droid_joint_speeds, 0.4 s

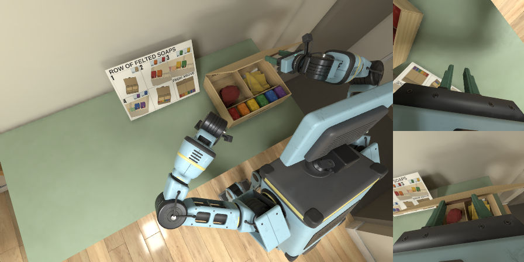R joints 152 32 -82 103 72 -93 71, 577 -128 1199, 78 -3 -62, -3 -100 0, 60. L joints 146 58 -87 116 -75 101 84, 452 275 1046, 15 0 -99, -41 91 -6, 24. Torso joints 343. Base. Camera 290 486 1868, 22 -23 -95, -49 -87 10

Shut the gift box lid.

[-0.01, 0.09, 0.00, 0.36, 0.17, -0.11, 0.26, 0.48, 0.00, 0.00, 0.00, 0.00, 0.00, 0.00, 0.00, 0.78, 0.000, 0.000, 0.000, 0.000]
